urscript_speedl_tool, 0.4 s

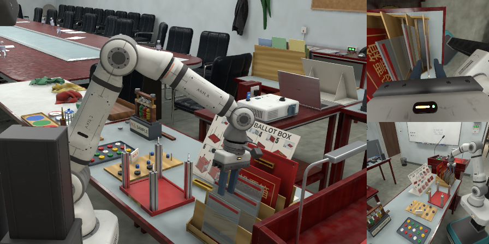R 137 561 1030, -14 98 -11, -76 -18 -62, 31. Base. Camera 755, 1 32 95, 100 -2 0

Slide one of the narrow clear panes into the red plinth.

speedl(in_tool([-0.001, -0.002, 0.006, 0.00, -0.01, 0.01]), a=5)
rq_move(184)
set_base([0.000, 0.000, 0.000])
